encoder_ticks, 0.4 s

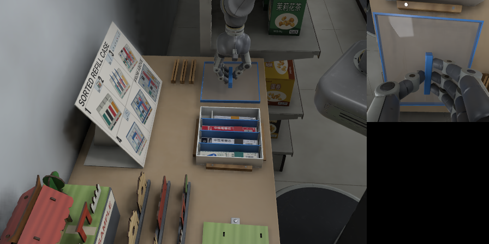R joints 37 51 42 119 127 -41 -155, 525 -12 75, 3 0 -100, 81 59 2, 8, tips 0 -16 175, 30 15 178, 0 15 178, -30 15 178. Torso joints 852. Base. Camera -67 861 894, 49 -50 -71, -75 -66 -4
2473,2625,2524,3399,3488,1586,283,8,0,-16,175,30,15,178,0,15,178,-30,15,178,852,0,0,2048

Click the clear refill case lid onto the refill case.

2398,2433,2520,3594,3281,1768,550,0,0,4,165,30,4,174,0,3,173,-30,3,174,852,0,0,2048
